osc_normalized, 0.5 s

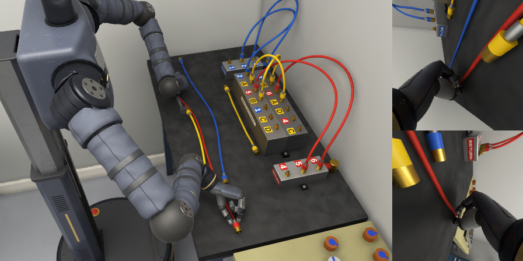R 431 -338 863, 2 -69 -72, 100 2 0, 0, tips 15 36 124, 16 57 126, 6 44 67, -10 40 59, -21 40 54. L 365 311 864, -31 61 -73, -89 -46 0, 0, tips 15 -36 124, 16 -57 126, 7 -43 68, -10 -40 60, -21 -40 54. Base. Camera 176 -897 1888, 16 67 -72, 97 -23 0

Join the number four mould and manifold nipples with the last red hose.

[0.026, -0.027, 0.400, 0.179, -0.040, 0.001, 1.00, -0.006, -0.037, 0.012, -0.007, 0.035, 0.017, 0.001, 0.008, -0.009, -0.005, 0.017, -0.009, -0.004, 0.012, -0.009, 0.039, -0.057, 0.389, -0.138, -0.077, -0.170, 1.00, -0.005, 0.036, 0.016, -0.010, -0.031, 0.013, 0.000, -0.007, -0.021, -0.005, -0.018, -0.021, -0.002, -0.011, -0.018, 0.000, 0.000, 0.000]
